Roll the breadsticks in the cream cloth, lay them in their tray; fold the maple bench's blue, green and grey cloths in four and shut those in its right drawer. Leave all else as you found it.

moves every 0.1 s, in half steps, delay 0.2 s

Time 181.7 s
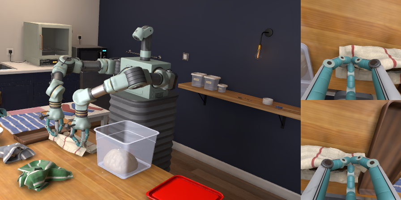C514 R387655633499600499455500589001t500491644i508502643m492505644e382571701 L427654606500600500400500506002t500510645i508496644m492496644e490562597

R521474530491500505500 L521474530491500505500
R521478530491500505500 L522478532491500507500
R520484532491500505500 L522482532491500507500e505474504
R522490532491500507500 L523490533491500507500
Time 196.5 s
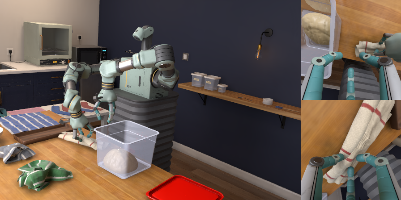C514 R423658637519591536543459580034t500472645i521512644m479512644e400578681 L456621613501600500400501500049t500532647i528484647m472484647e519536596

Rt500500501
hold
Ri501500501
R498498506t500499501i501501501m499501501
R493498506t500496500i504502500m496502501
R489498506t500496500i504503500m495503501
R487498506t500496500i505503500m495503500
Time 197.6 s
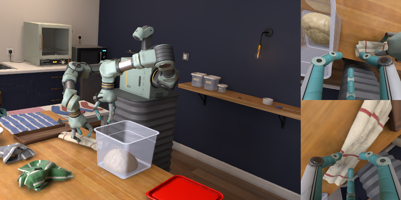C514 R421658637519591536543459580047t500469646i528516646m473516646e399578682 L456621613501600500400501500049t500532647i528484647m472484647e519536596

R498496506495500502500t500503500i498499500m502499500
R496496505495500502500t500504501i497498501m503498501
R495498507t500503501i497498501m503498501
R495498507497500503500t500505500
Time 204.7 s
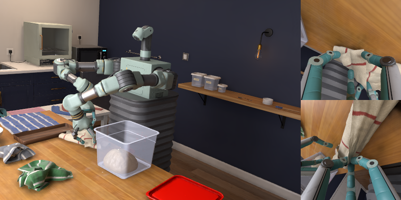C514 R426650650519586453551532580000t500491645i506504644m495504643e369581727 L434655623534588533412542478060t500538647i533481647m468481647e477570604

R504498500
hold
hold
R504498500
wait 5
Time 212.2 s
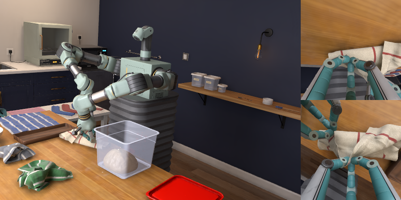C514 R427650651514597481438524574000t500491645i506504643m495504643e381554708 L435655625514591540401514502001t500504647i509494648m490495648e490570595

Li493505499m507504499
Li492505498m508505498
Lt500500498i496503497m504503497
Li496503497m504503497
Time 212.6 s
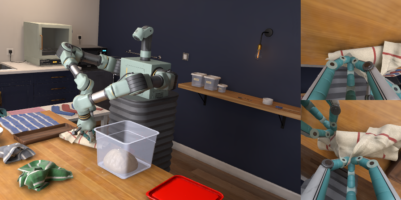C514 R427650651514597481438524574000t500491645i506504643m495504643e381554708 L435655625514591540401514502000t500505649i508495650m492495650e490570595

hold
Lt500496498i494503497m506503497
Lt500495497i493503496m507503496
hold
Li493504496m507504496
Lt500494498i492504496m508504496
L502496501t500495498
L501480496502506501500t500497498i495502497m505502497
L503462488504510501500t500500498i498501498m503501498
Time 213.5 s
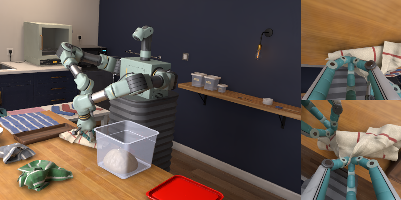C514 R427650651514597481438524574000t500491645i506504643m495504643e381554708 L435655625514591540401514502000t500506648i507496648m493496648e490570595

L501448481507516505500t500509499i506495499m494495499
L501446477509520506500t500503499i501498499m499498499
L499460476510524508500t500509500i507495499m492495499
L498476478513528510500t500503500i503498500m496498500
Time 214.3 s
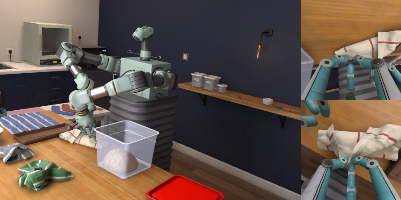C514 R427650651514597481438524574000t500491645i506504643m495504643e381554708 L434646618516587546404504527022t500519646i516490647m484490647e491568595

L500500485521534523500t500509500i508495500m492495500
L499500487520530521500t500503500i503498500m497498500
L500500489517524517500t500509500i508496500m492495500
L500500494512518513500i506497500
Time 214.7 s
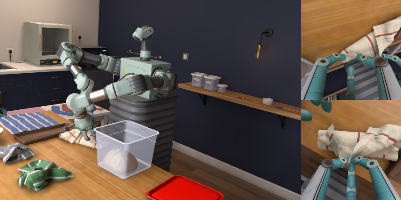C514 R427650651514597481438524574000t500491645i506504643m495504643e381554708 L434646616516584553411489544037t500527646i523487647m477487647e491572595

L502508501t500505500
L502518507
L502534512
L502544516
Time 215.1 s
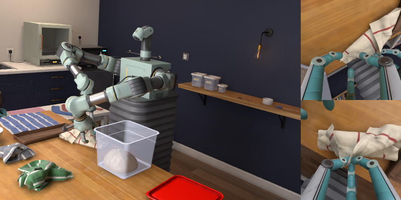C514 R427650650514597481438524574000t500491645i506504643m495504643e381554708 L433647615515582556416481550049t500533646i528484647m472483647e490575595

L502548516
L503544514
L503530510
Le491506507
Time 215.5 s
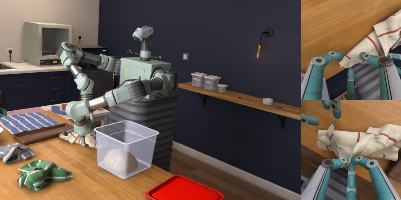C514 R427650651514597481438524574000t500491645i506504643m495504643e381554708 L433655617515582556416481551050t500533646i529484647m472483647e489580596

hold
hold
hold
hold
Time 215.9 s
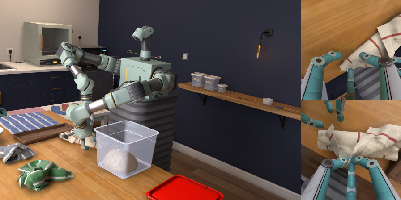C514 R427650651514597481438524574000t500491645i506504643m495504643e381554708 L433657617515582556416481550050t500533646i529484647m472483647e489580596

L504498517
L506498528
L506498539
L506496543
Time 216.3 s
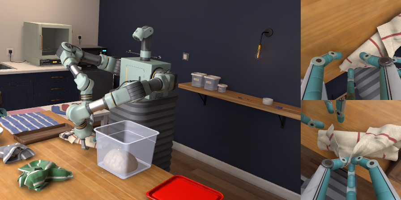C514 R427650650514597481438524574000t500491645i506504643m495504643e381554708 L434657619515582556416481550050t500533646i529484647m472483647e489580596

L508498544
L509496542
L508494535
L506490528
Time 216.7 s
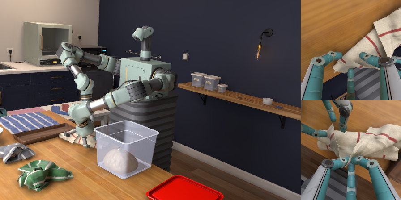C514 R427650651514597481438524574000t500491645i506504643m495504643e381554708 L434657625515582556416481551050t500533646i529484647m472483647e490579595

L506486522
L507484520
L508484518
L510484519
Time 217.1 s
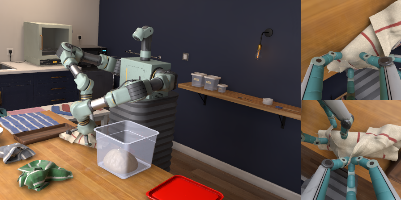C514 R427650651514597481438524574000t500491645i506504643m495504643e381554708 L435656629515582556416481550050t500533646i529484647m472483647e491578595

L510486519
L509486516t500498500i498501500m502501500
L506490511497502501500t500497499i495503499m504503499
L504494506t500497500i497502500m503502500
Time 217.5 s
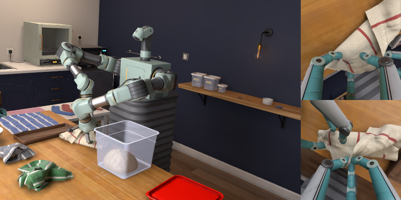C514 R427650651514597481438524574000t500491645i506504643m495504643e381554708 L436654632515582556416481550049t500533646i528484647m472483647e492577594

L502498501495500502500i498501500m502501500
L503500499495500502500t500495499i494503498m506504498
L503500497493500502500t500496500i497502500m503502500
L503502497493500502500t500499500i498501500m502501500
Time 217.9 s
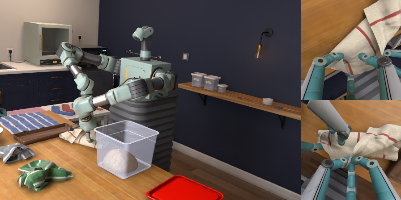C514 R427650651514597481438524574000t500491645i506504643m495504643e381554708 L436654632515583554416481551040t500529646i524486646m476486646e492576594

L503502497493500502500t500496499i495503498m505503498
L501500498495500502500t500496501i497502501m503502501
L501500498495500502500t500497501
L501500498495500502500t500497501i499501502m501501502
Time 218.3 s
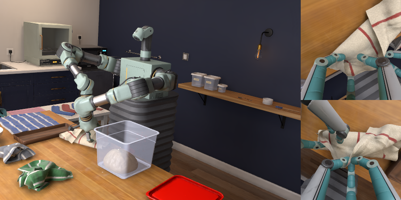C514 R427650651514597481438524574000t500491645i506504643m495504643e381554708 L437654631514585551416483552030t500524646i519489645m481489645e493575594

L503500497493500502500t500495500i496502500m504502500
L503500497t500498499i497501499m503501499
L501500496495500502500t500495498i492504497m508504497
L501500496495500502500t500496500i496502500m504502500
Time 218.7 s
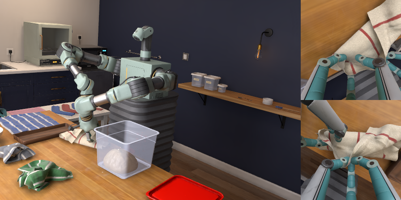C514 R427650651514597481438524574000t500491645i506504643m495504643e381554708 L437655630513587548417484553023t500520646i517490647m483490647e493574594

L501498496495500502500t500497501
L501498496495500502500t500498501i498501501m502501501
L501498496496500500500t500496500i497502500m503502500
L501500496496500500500t500495500i496502500m504502500
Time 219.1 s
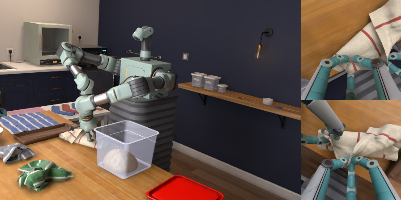C514 R427650651514597481438524574000t500491645i506504643m495504643e381554708 L437655629512588546417484553015t500516646i513492646m487492646e493574594

L501500496496500500500t500495500i496502500m504502500
L501500498495500502500t500496500i496502500m504502500
Lt500495500i496503500m504503500
L502498501t500495500i496503500m504503500
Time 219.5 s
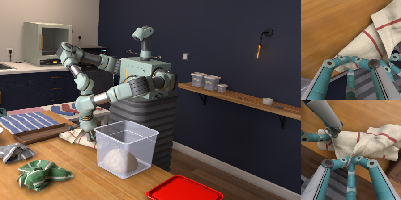C514 R427650651514597481438524574000t500491645i506504643m495504643e381554708 L437655628512589544417485553004t500510646i509495647m491495647e493573594

Lt500495500i495503500m505503500
Lt500494499i494503499m506504499
Lt500493499i493504498m503502498
Lt500496498i494503497m507504496
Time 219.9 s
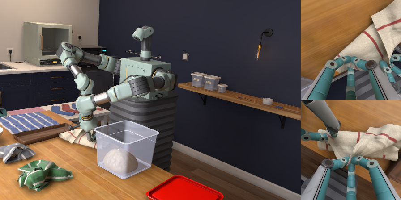C514 R427650651514597481438524574000t500491645i506504643m495504643e381554708 L437655628512590543417485553001t500507648i507497649m491495649e494573594

Lt500491495i488506493m514507492
Lt500488493i483509489m519511489
R501498503499504497500 L506494502499498502500t500486492i482510488m521511487
R501498503498512495500 L514490501499492504500
R501498503497524492500 L526482504498486506500
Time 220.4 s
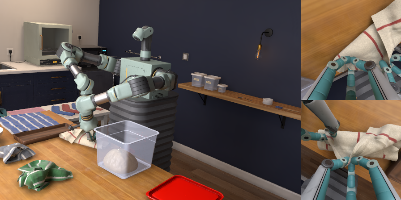C514 R427650650515597481438524575000t500491645i506504643m495504643e381554708 L437655628511590543417485553000t500506648i506497648m491496649e494573594

R503498503497534490500 L537476504497480507500
R503498503497542486500e488516515 L542474508497476507500
R503498503499544487500 L541476510497476507500
R501496503499544487500 L535482514495476507500
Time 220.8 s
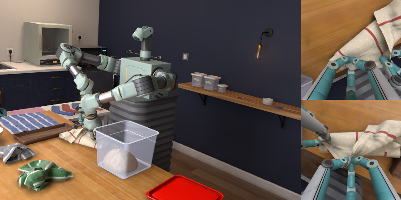C514 R427650650516596477452528583000t500491645i506504643m495504643e379556710 L441653628504591542413483546000t500506648i506497648m491496649e502570590

R501498503502542490500 L528488516493478506500
R500498504504542491500 L523492518494480504500
R500498504504542491500m507495495 L520494519494480504500
R500498504504540491500 L518494520492480503500
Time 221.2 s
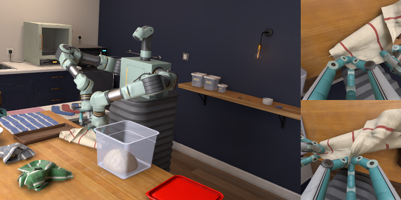C514 R428650650516595473475530592000t500491645i506504643m495504643e378558712 L446651630496592539408481535000t500506648i506497648m491496649e510568588

R501498503506540491500 L518494520492482503500
R503498503506540491500 L519494518493482502500
R501498503506540491500 L517496517495482502500
R501498503506538491500 L515496517495482502500
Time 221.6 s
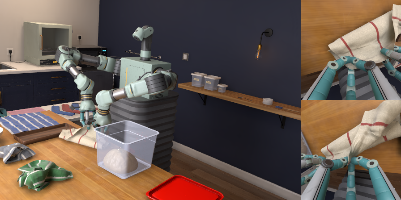C514 R427650651515595473498528596000t500491645i506504643m495504643e377560712 L448650633490593535405481526000t500506648i506497648m491496649e513566587

R501498503506538491500 L515496517494482504500
R501498503506540491500 L514496514494484504500
R501498503506540491500 L514498514495484502500
R501498503506542490500e498510499 L514502514497482503500
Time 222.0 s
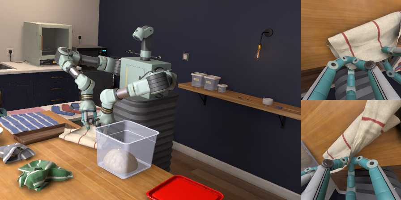C514 R427650651514595473520524595000t500491645i506504643m495504643e376563713 L450650635485594531404480517000t500506648i506497648m491496649e515565587

R501498503508544490500 L514504514497482503500
R500498500508544490500 L512508513497482503500
R502498501508544490500 L512510513495482502500e498502499
R501498503508544490500 L512510513497482501500e495504502
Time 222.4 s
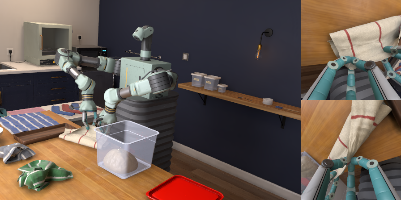C514 R428650651512596473543519588000t500491645i506504643m495504643e376564712 L452651637481594527403478508000t500506648i506497648m491496649e517565587

R500498504507544492500 L509510514497482501500
R500500504507540492500 L510510513497484501500
R501498503507536494500 L508510512497486501500
R499498502505532493500 L509510510497488501500
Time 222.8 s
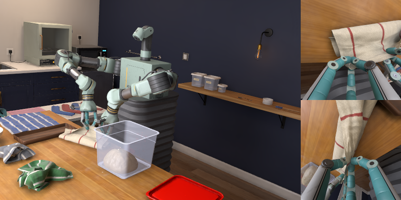C514 R428650651511596475564513576000t500491645i506504643m495504643e376566712 L453653639478595524403477498000t500506648i506497648m491496649e516565587

R499498502504526495500 L507508509499490502500
R499498502503518497500 L508504507499492502500
L505502504
R500498504500504500500
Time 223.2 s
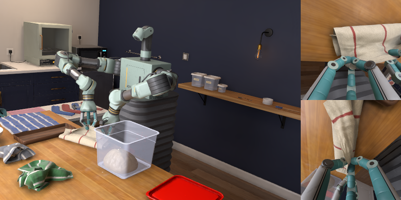C514 R428650650510597476575508565000t500491645i506504643m495505644e376568711 L454654640475594521403476492000t500506647i506497648m491497649e516567587

hold
hold
hold
hold
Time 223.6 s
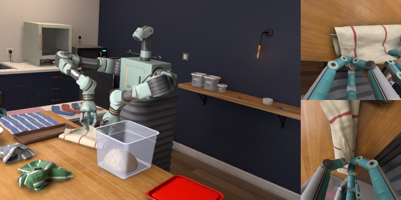C514 R428650650510597476577508563000t500491645i506504643m495505644e376568711 L454655640475594521403476491000t500506647i506497648m491497649e516568587

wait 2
R499496504500500500500t500506497i494495496m506495496
Rt500502499i499498499m501498499
Rt500494501i507503502m493502502
Rt500492502i509504503m491503503
Rt500492502i509505503m491503503
Rt500496501i505503502m495502502
R501498503t500496500i504502500m496502500
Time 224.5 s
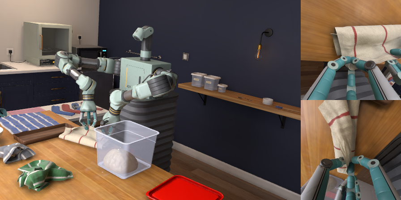C514 R427650651510597476577508563012t500485646i512507646m488507646e376568712 L454655640475594521403476491000t500505647i506496648m491496649e517568587

R499496502
R499496504i502501500
Rm499501500
R499492504502498501500t500497500i503502500m497502500
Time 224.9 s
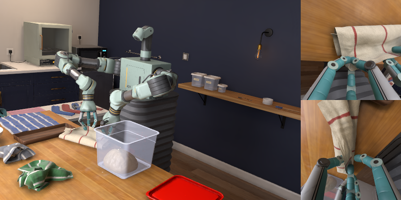C514 R427650651510597476577508563022t500480646i517509646m483509646e376568712 L454655640475594521403476491000t500505647i506496648m491496649e516568587

R497482503502494501500
R492468503506490500500t500495500i504503500m496503500
R486456503508484501500t500497500
R482450502513478501500t500495500i504503500m496503500
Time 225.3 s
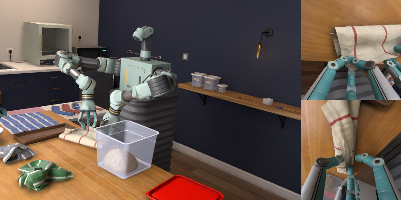C514 R427649651510597477576508565028t500477646i519511646m481511646e376566712 L454655640475594521403476491000t500505647i506496648m491496649e516568587

R480454501514474501500t500497500
R478464500517472500500t500497500i504502500m497502500
R477478499517472500500t500498500
R473490498519472501500t500497500i503501500m497501500
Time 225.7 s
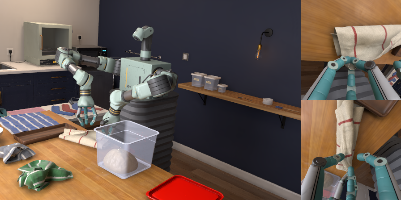C514 R424642651512598485568503574038t500472646i523514646m477514646e377560713 L454655640475594521403476491000t500505647i506496648m491496649e516568587

R470496495521470502500t500498500
R465500490523466503500t500498500i502501500m497501500
R461502489525466501500
R460502486525464501500t500498500i502501500m498501500
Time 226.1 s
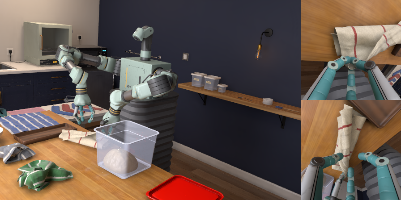C514 R419640650512599498555495583044t500470646i526515646m474515646e379558709 L454655640475594521403476491000t500505647i506496648m491496649e516568587

R459504488528464500500t500498500
R462504487528464500500t500497500i502501500m498501500
R464506488527464498500
R470508490525466497500t500498500i502501500m498502500
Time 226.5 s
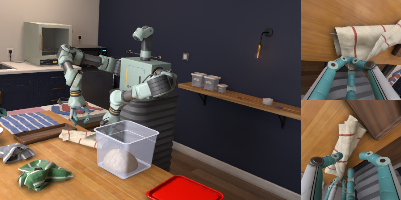C514 R412641648510598515538483591049t500467647i528516646m472516647e385557701 L454655640475594521403476491000t500505647i506496648m490496649e516568587

R475508492523468496500i502501500
R480512496522472498500t500499500m499501500
R484520498522472500500
R487532499520474499500
